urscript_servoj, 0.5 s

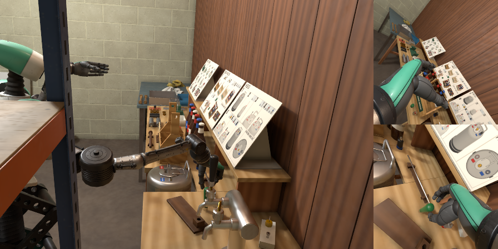R joints 65 70 -46 68 84 -61 -13, 584 -539 921, -1 0 -100, 100 7 -1, 39, tips 15 20 124, 24 74 125, 6 74 126, -10 40 66, -22 39 60. L joints 63 49 -17 144 32 -87 134, 474 147 1277, 72 -69 -8, -69 -72 2, 96, tips 15 12 123, 21 -106 124, 4 -106 125, -13 -107 122, -28 -104 102. Torso joints 222. Base. Camera -160 -1253 1494, 62 72 -31, 77 -64 6
servoj([1.1298, 1.2287, -0.8095, 1.1813, 1.4589, -1.0564, -0.2314]) # right
rq_move(151) # right
set_thumb([0.015, 0.020, 0.124]) # right
set_index([0.024, 0.074, 0.125]) # right
set_middle([0.006, 0.074, 0.126]) # right
set_ring([-0.010, 0.040, 0.066]) # right
set_little([-0.022, 0.039, 0.060]) # right
servoj([1.0948, 0.8574, -0.3031, 2.5068, 0.5603, -1.5219, 2.3431]) # left
rq_move(0) # left
set_thumb([0.015, 0.012, 0.123]) # left
set_index([0.021, -0.106, 0.124]) # left
set_middle([0.004, -0.106, 0.125]) # left
set_ring([-0.013, -0.107, 0.122]) # left
set_little([-0.028, -0.104, 0.102]) # left
set_torso([0.222])
set_base([0.000, 0.000, 0.0000])

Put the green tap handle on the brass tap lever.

servoj([1.1020, 1.2265, -0.8749, 1.1562, 1.5000, -0.9655, -0.2559]) # right
rq_move(152) # right
set_little([-0.021, 0.039, 0.060]) # right
servoj([1.0980, 0.8567, -0.3029, 2.5063, 0.5617, -1.5237, 2.3427]) # left
set_base([0.000, 0.000, -0.0001])
